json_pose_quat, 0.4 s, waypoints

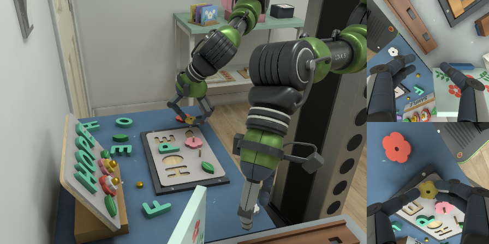R 355 -73 799, 0 0 -100, -71 70 0, 24, tips 0 -21 128, 12 19 131, -12 20 130. L 446 360 881, 0 0 -100, 76 65 0, 45, tips 0 32 145, 12 -31 146, -12 -31 146. Base. Camera 709 667 1268, -35 -79 -50, -91 41 0
{"right": {"position": [0.355, -0.073, 0.799], "rotation": [0.000, -0.385, 0.923, -0.001], "gripper": 0.024, "thumb": [0.000, -0.021, 0.128], "index": [0.012, 0.019, 0.131], "middle": [-0.012, 0.020, 0.130]}, "left": {"position": [0.446, 0.360, 0.881], "rotation": [0.001, 0.421, 0.907, -0.001], "gripper": 0.045, "thumb": [0.000, 0.032, 0.145], "index": [0.012, -0.031, 0.146], "middle": [-0.012, -0.031, 0.146]}, "base": [0.000, 0.000, 0.000]}

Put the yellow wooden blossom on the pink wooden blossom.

{"right": {"position": [0.381, 0.004, 0.802], "rotation": [0.000, -0.377, 0.926, -0.001], "gripper": 0.009, "thumb": [0.000, -0.018, 0.127], "index": [0.012, 0.016, 0.129], "middle": [-0.012, 0.017, 0.129]}, "left": {"position": [0.445, 0.360, 0.880], "gripper": 0.046}}
